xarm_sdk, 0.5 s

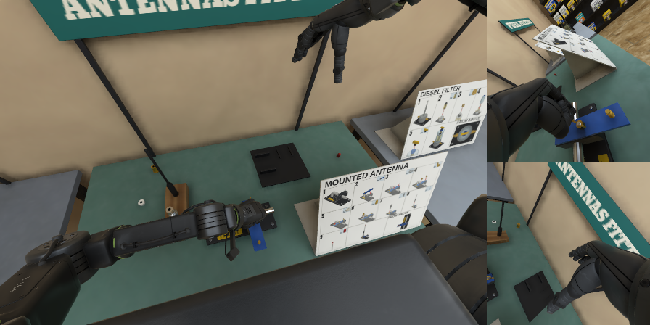R 440 -242 519, 0 1 -100, 91 42 0, 81, tips 13 -10 103, 18 89 104, 3 90 105, -11 90 102, -24 88 86. L 290 -100 138, 4 -15 -99, -26 95 -15, 0, tips 18 -37 67, 15 -40 104, 5 -37 63, -8 -34 55, -19 -33 50. Base. Head -14 55. Camera 124 -19 711, 56 -14 -82, -24 -97 0
right.set_servo_cartesian([440.0, -242.3, 518.6, 180.0, -0.4, 115.1])
right.set_gripper_position(850)
right.move_thumb(12.6, -10.4, 103.3)
right.move_index(17.8, 89.0, 104.3)
right.move_middle(3.3, 89.6, 105.3)
right.move_ring(-10.5, 89.9, 102.2)
right.move_little(-23.7, 87.9, 85.8)
left.set_servo_cartesian([289.5, -100.2, 138.1, -171.2, -0.1, -164.5])
left.set_gripper_position(0)
left.move_thumb(18.0, -37.2, 67.4)
left.move_index(14.5, -40.0, 104.5)
left.move_middle(4.9, -36.8, 62.7)
left.move_ring(-8.3, -33.7, 55.4)
left.move_little(-18.9, -32.8, 50.2)
base.move(0.0, 0.0, 0.0)
head.move(-13.9, 54.9)

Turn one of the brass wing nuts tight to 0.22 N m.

right.set_servo_cartesian([439.9, -242.9, 518.4, 180.0, -0.4, 115.1])
right.move_thumb(12.5, -10.3, 103.3)
left.set_servo_cartesian([296.6, -107.3, 120.1, -170.9, 0.0, -139.1])
left.move_thumb(17.5, -36.8, 67.0)
left.move_index(14.6, -38.7, 104.2)
left.move_middle(4.9, -36.8, 62.6)
left.move_ring(-8.3, -33.7, 55.3)
left.move_little(-18.0, -32.0, 50.5)
base.move(0.1, 0.1, 0.0)
